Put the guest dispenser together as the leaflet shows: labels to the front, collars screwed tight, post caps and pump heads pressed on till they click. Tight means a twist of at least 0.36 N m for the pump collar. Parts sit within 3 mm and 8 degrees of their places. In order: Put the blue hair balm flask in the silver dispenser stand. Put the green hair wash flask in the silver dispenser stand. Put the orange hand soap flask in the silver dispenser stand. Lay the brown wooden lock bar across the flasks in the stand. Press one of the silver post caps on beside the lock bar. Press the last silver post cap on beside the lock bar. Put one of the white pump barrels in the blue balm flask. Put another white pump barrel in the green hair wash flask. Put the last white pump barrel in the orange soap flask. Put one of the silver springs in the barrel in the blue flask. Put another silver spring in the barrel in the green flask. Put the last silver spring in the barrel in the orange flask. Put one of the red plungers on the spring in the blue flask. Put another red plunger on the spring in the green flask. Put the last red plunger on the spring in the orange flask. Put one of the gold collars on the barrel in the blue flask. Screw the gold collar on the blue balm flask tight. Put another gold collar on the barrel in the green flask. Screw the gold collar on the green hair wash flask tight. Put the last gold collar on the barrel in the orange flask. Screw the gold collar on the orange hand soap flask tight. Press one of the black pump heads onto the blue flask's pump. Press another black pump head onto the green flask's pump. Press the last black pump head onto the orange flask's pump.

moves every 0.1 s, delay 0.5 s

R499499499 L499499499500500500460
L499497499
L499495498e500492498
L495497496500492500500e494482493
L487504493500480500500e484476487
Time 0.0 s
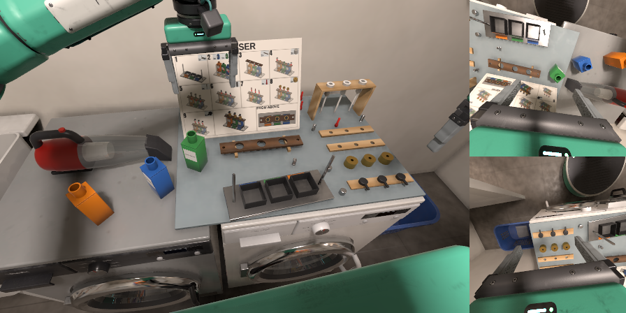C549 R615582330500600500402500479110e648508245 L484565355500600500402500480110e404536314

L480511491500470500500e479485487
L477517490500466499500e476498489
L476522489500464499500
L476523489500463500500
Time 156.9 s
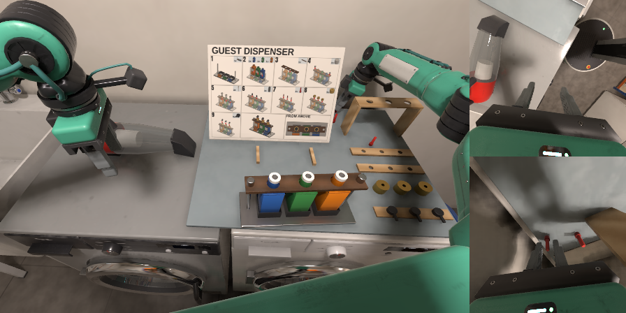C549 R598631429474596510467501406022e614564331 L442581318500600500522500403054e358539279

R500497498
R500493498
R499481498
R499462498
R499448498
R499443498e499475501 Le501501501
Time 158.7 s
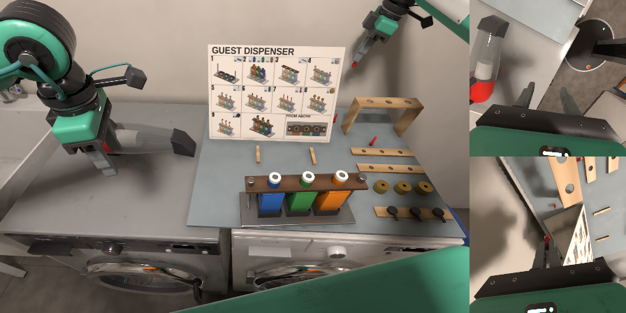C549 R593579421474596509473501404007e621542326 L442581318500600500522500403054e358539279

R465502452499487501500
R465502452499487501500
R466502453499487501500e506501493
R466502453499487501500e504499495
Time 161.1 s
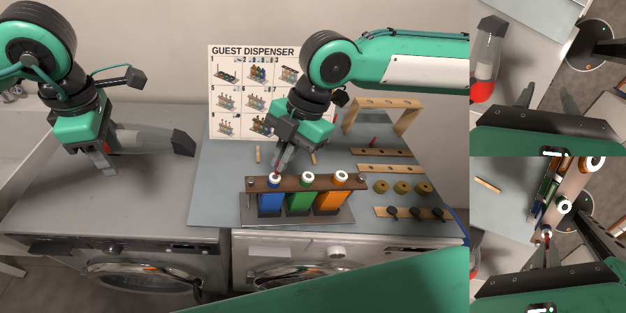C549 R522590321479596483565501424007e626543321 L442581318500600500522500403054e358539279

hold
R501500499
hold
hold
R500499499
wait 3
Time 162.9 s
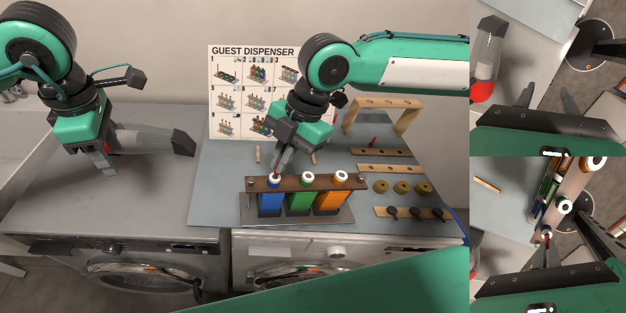C549 R522591321479596483565501424007e626543322 L442581318500600500522500403054e358539280

R500501499
hold
hold
hold
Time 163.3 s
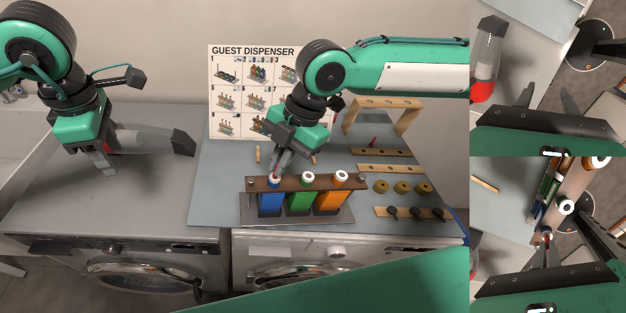C549 R521593321479596483565501424007e626543322 L442581318500600500522500403054e358539279

R500502499
R500504499
R500505499
R500504499
hold
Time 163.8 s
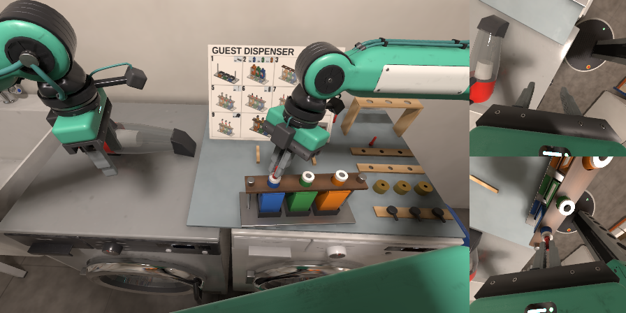C549 R521594320479596483565501424007e626543322 L442581318500600500522500403054e358539279

hold
hold
R500501499500500500521
hold
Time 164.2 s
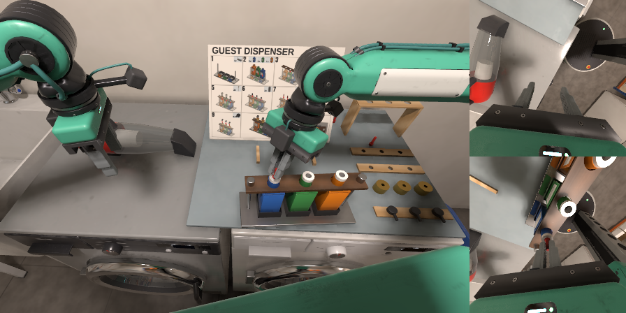C549 R521596321479596483565501424007e626544322 L442581318500600500522500403054e358539279

hold
hold
R500497498
R500494499
R503486503500501500500
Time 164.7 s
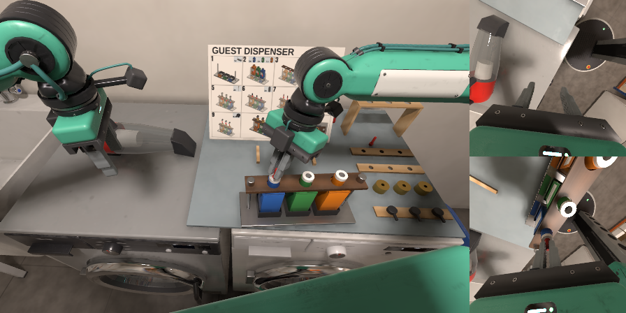C549 R521596321479596483565501424008e626544322 L442581318500600500522500403054e358539280

R508474509500504499500
R516473519501511497500
R524484530501522495500
R531494538500529493500e516495484
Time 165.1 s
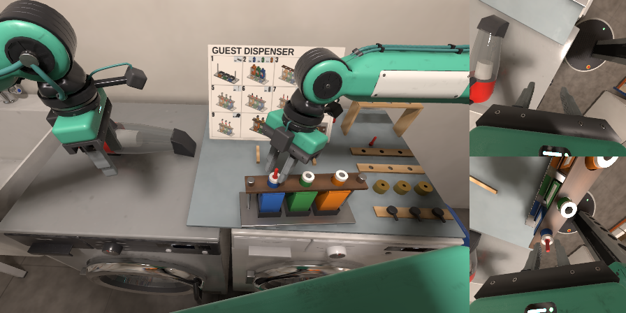C549 R521596320479596483565501424028e626544322 L442581318500600500522500403054e358539279

R535498542499530493500
R536497543499530493500
R536497542499530493500
R536497542498530493500
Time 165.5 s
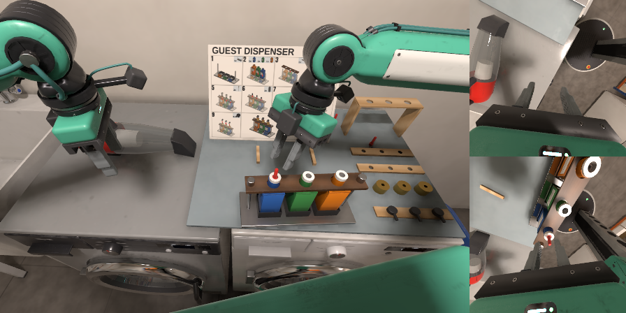C549 R525588325479597485559500419028e628542320 L442581318500600500522500403054e358539279

R536498542497530493500
R536498542497530493500e499495500
R536497541496530494500
R535496541495530495500
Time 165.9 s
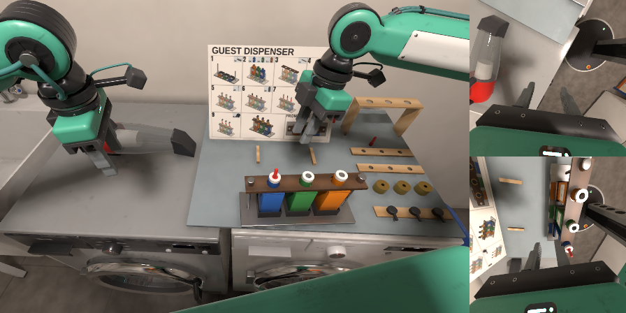C549 R539586342483598491520495402028e634541313 L442581318500600500522500403054e358539279

R535497541495530495500
R535497541495530496500
R535497541495530497500
R534496541494530497500e484495516
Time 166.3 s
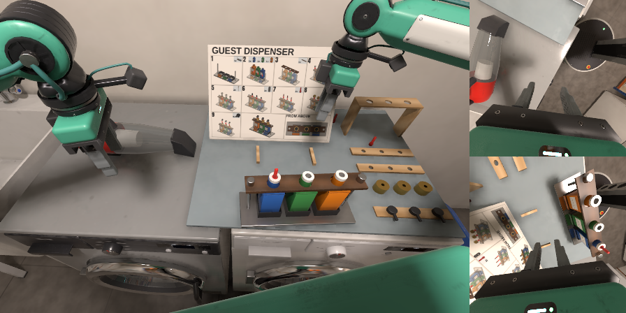C549 R554585360489599493476491403028e636541311 L442581318500600500522500403054e358539279

R533496541494530498500e481493518
R532496541494530499500
R533496541494530500500
R531498539494531500500
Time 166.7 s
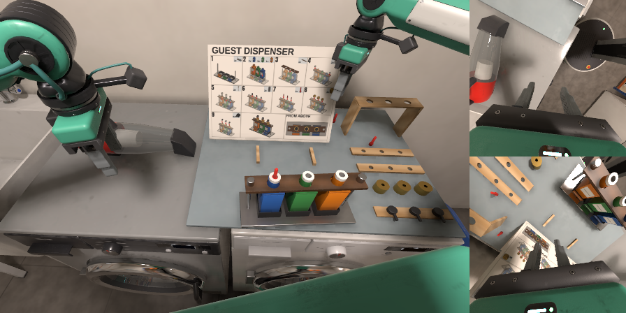C549 R569583378491599489436486424028e634540313 L442581318500600500522500403054e358539279

R527502536494534501500
R523512530495529502500
R520527525498517501500
R514541518
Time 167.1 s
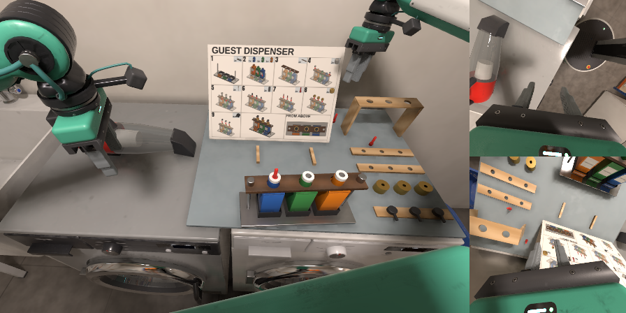C549 R583582396486598484410481460028e627538319 L442581318500600500522500403054e358539279

R506550509e486521513
R500554502
R499554498
R499548498
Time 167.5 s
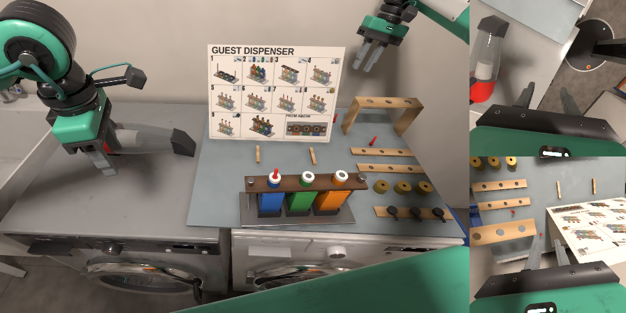C549 R595584411476595482403477506028e617540328 L442581318499600500522500403054e358539279

R499538499
R499525499
R499512498
R499503498
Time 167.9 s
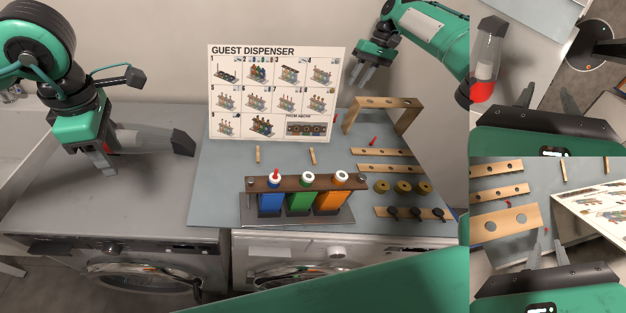C549 R599604417475595483403477511028e612549332 L442581318500600500522500403054e358539279

hold
hold
hold
hold
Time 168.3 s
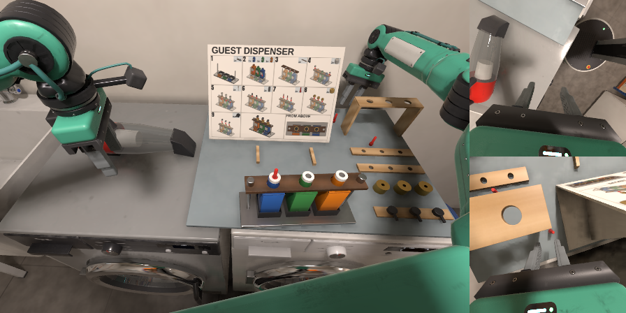C549 R599621417475595483403477511028e612557333 L442581318500600500522500403054e358539279

hold
hold
hold
R498498498
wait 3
R497500497500500499500
R494503495500500497500
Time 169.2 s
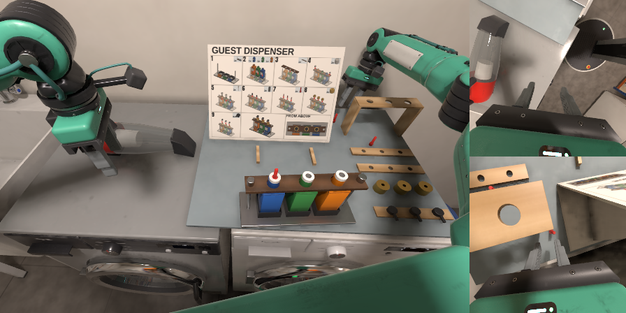C549 R599622417475595484403477511028e612558333 L442581318500600500522500403054e358539279

R491506494499499495500
R489509493499499494500e496497502
R489512493
R492514493500500498500
R496514494500500499500
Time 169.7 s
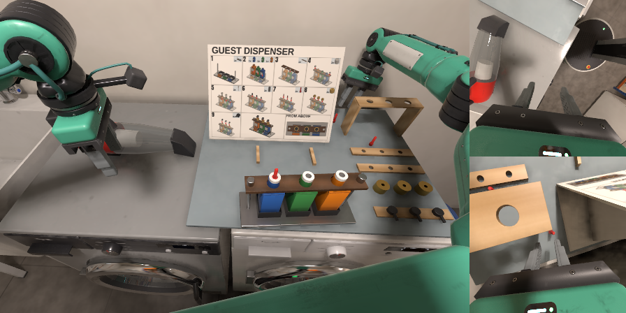C549 R598622417476596483403477511028e612558332 L442581318500600500522500403054e358539279

R498512496
R498507498
R498503498
hold
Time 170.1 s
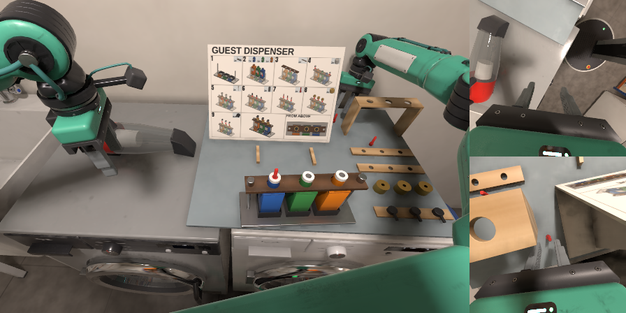C549 R594626415482597482402484510028e613557332 L442581318500600500522500403054e358539279

hold
hold
R499498498500500500472
hold
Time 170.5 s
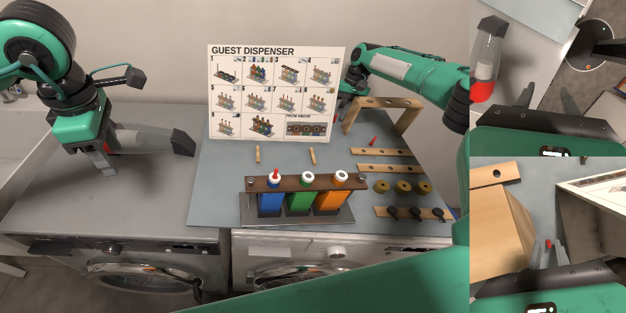C549 R593632413483597482402485510028e613559332 L442581318500600500522500403054e358539279

hold
R499499499
hold
hold
R500498499
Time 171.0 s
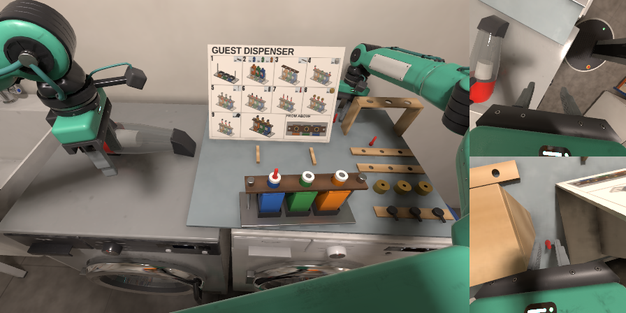C549 R593632413483597482402485510025e613559332 L442581318500600500522500403054e358539279

R500497499
R502492499
R507484501
R511478503
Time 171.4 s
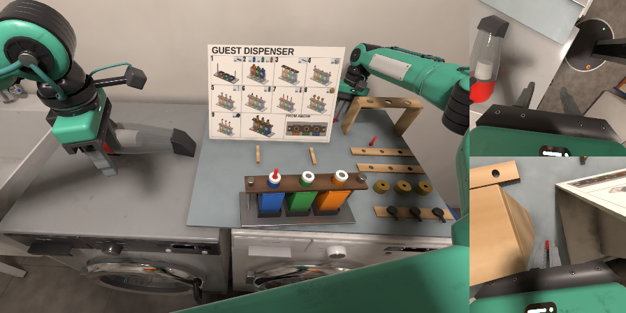C549 R593632413483597482402485510007e613559332 L442581318500600500522500403054e358539279

R512476504
R510471503
R506463502
R503453500e496480501
R500448498e496477501
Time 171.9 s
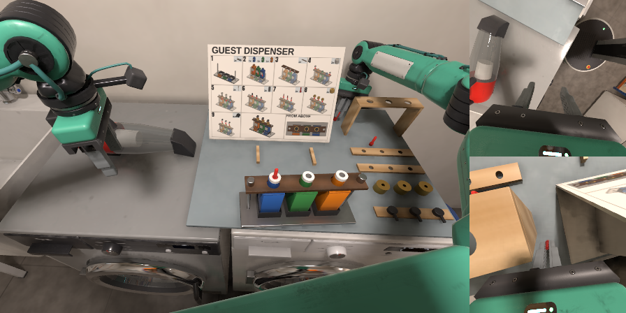C549 R595629414483597482402485510007e613558332 L442581318500600500522500403054e358539279

R496447493e500476499
R490450486e507477493
R484459476500498499500
R478473464499494498500
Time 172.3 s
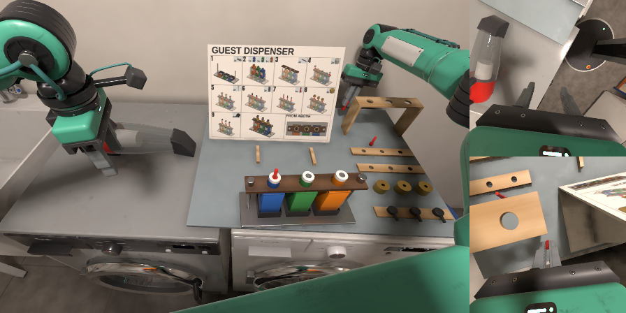C549 R599617416483597482402484510007e613554332 L442581318500600500522500403054e358539279

R473486456499492498500
R471495454499492499500
R470499454499492499500
R469500453499492499500e515498485
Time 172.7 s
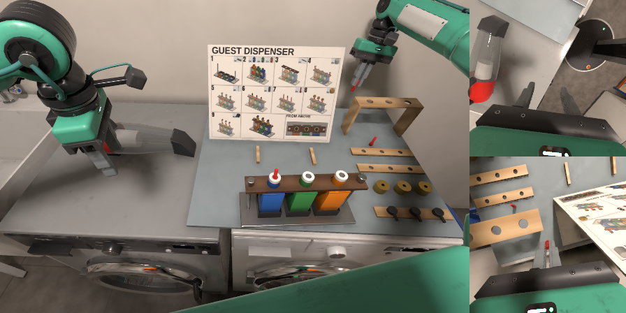C549 R598596413483597483402485510007e616543329 L442581318500600500522500403054e358539279

R469499453499493498500
R470499453499493498500
R470499453499492499500
R470499453499492499500
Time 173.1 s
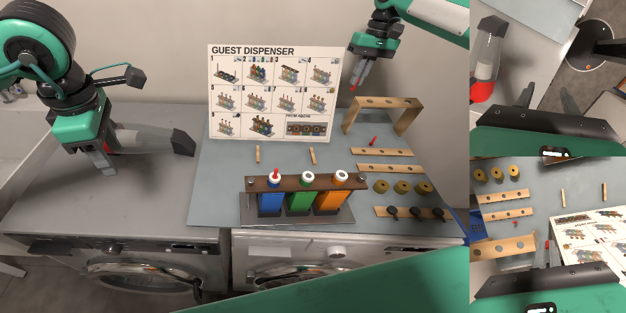C549 R588588397489598482401488500007e627540320 L442581318500600500522500403054e358539279

R470499453500493499500e503498496
R470499454500493498500e501495498
R469499453499493498500e499496501
R469499453499493499500e495495504
